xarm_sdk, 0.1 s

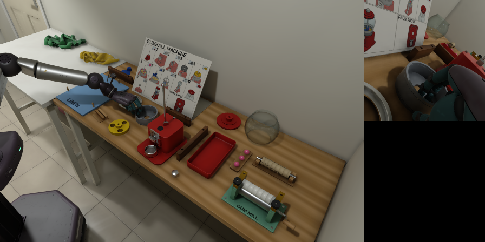R 665 228 30, 29 -12 -95, 87 -39 31, 19, tips 15 30 124, 24 64 126, 6 65 125, -10 40 66, -21 39 60. Base. Camera 730 -745 823, 12 73 -67, 99 -17 0
arm.set_servo_cartesian([664.6, 228.3, 30.2, 161.7, -0.2, 66.0])
arm.set_gripper_position(172)
arm.move_thumb(15.3, 29.8, 124.3)
arm.move_index(24.1, 63.9, 125.6)
arm.move_middle(6.3, 64.6, 125.0)
arm.move_ring(-9.6, 40.0, 66.2)
arm.move_little(-21.4, 39.2, 59.5)
base.move(0.0, 0.0, 0.0)

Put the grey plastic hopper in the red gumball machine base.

arm.set_servo_cartesian([664.6, 228.3, 30.6, 161.7, -0.2, 66.0])
arm.set_gripper_position(84)
arm.move_thumb(15.3, 34.7, 124.3)
arm.move_index(24.0, 58.0, 125.6)
arm.move_middle(6.3, 60.6, 125.0)
arm.move_ring(-9.6, 39.9, 65.6)
arm.move_little(-21.5, 39.4, 59.5)
base.move(0.2, 0.1, 0.0)
